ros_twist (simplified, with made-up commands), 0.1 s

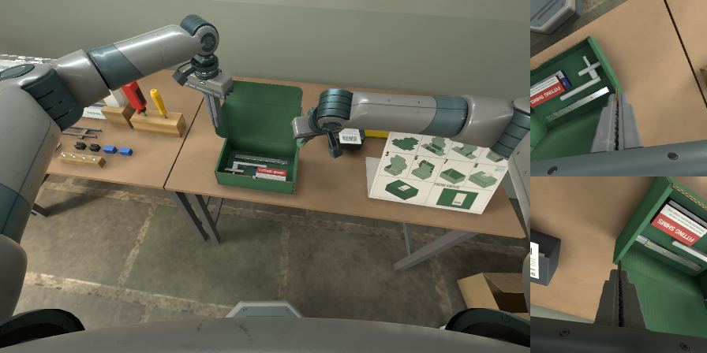R 658 -124 159, 47 10 -88, -19 98 1, 2. L 702 153 193, -3 1 -100, 48 88 -1, 2. Base. Head 0 56. Camera 128 -1 737, 55 0 -83, 0 -100 0

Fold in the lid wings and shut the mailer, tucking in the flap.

right_twist: {linear: {x: -0.005, y: 0.053, z: -0.004}, angular: {x: -0.03, y: -0.07, z: -1.00}}
right_gripper: {position: 0.000}
left_twist: {linear: {x: -0.016, y: -0.047, z: -0.003}, angular: {x: -0.01, y: -0.08, z: 0.97}}
left_gripper: {position: 0.000}
cmd_vel: {linear: {x: 0.000, y: 0.000}, angular: {z: 0.00}}
head: {pan: 0.00, tilt: 0.00}
